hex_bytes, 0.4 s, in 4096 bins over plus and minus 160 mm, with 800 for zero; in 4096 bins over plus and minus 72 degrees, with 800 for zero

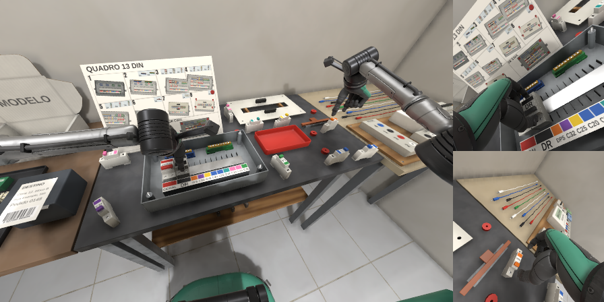R 475 322 553, 0 100 0, 88 0 47, 35, tips 15 13 124, 15 81 125, 6 44 74, -10 40 66, -21 39 59. L -133 359 301, 1 100 -1, 31 -1 -95, 23, tips 15 -20 124, 15 -73 125, 6 -45 63, -10 -42 56, -22 -42 51. Base. Head -9 38. Camera 425, 2 72 70, 100 -2 0

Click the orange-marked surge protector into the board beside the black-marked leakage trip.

80A80082F800800800A278008008008008008008008008008008008008008008008028078C6800800800EB1800800800800800800800800800800800800800800800800800800800800
